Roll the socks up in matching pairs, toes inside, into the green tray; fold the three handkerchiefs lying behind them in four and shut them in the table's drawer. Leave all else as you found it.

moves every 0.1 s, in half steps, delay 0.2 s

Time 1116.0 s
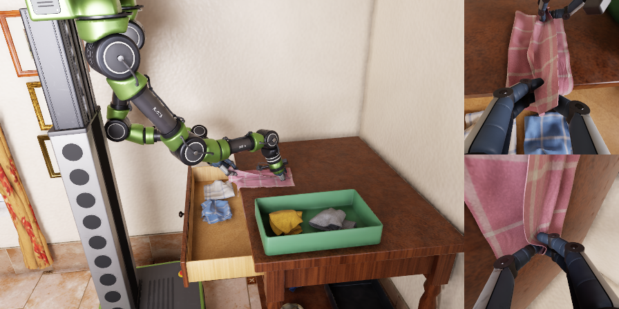C526 R544687583530572563488438577000t500495646i512502647m488505648e455620514 L492688586571570496491503400000t500498640i512495645m488494645e372628593

R486500498 L486498498
L490498499
hold
hold
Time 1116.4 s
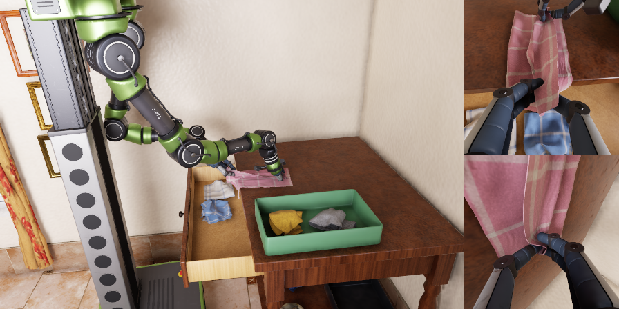C526 R542688582530572563488438577000t500495646i512502647m488505648e452621513 L490687586571570496491503400000t500498640i512495645m488494645e369627592

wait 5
R496498497 L494500497
R492498497 L492500497
R488498496 L487498494
R485498494 L485498492
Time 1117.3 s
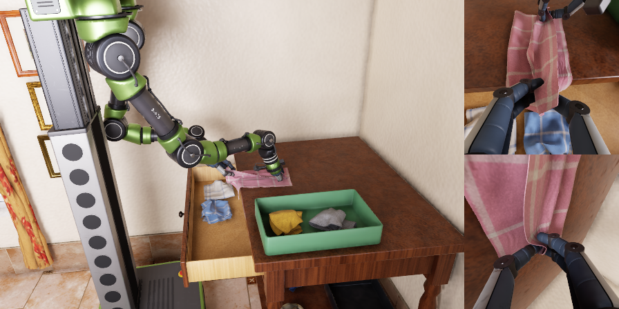C526 R541688582530572563488438577000t500495646i512502647m488505648e452621513 L489688586571570496491503400000t500498640i512495645m488494645e369627592

R485498494 L483498491
R485498494 L483498491
R486498496 L487498494
R488498496 L489498494
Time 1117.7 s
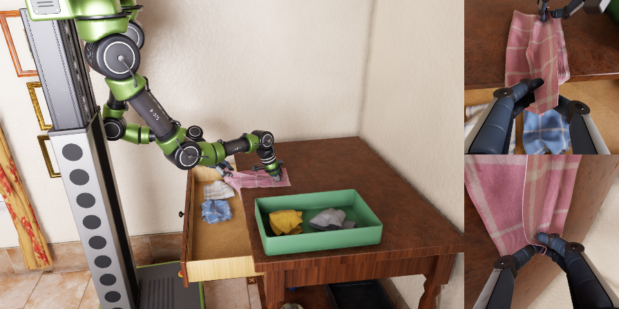C526 R539688582530572563488438577000t500495646i512502647m488505648e450622512 L487688585571570496491503400000t500498640i512495645m488494645e367626592

hold
hold
hold
hold
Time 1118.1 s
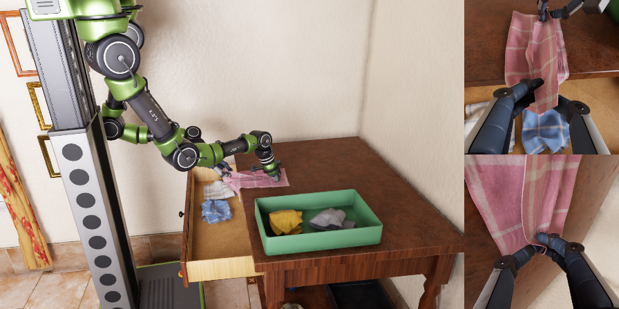C526 R538688581530572563488438577000t500495646i512502647m488505648e449623511 L486688584571570496491503400000t500498640i512495645m488494645e366626592

hold
hold
R501500496 L496498497
hold
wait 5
